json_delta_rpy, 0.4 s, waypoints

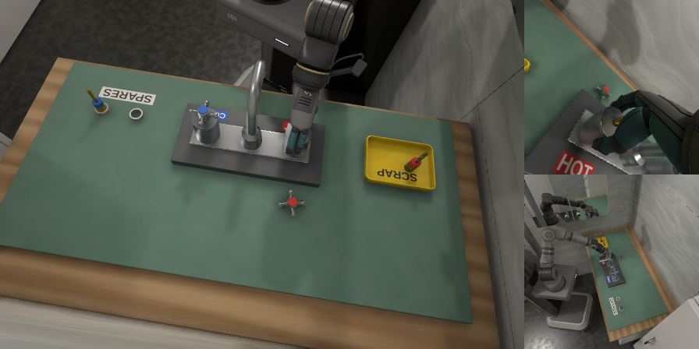R 438 296 85, 0 0 -100, 98 22 0, 46, tips 13 10 104, 20 69 105, 6 69 105. Base. Camera 752 372 616, -35 -16 -92, -53 85 5

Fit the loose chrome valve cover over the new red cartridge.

{"arm": {"position": {"x": -0.2, "y": 0.6, "z": -2.8}, "rotation": {"roll": 0.1, "pitch": 0.0, "yaw": 0.0}, "grip": 0.39, "thumb": {"thumb_x": 2.0, "thumb_y": 15.0, "thumb_z": -1.0}, "index": {"index_x": -0.6, "index_y": -5.9, "index_z": -0.5}, "middle": {"middle_x": -0.2, "middle_y": -8.4, "middle_z": -1.6}}}
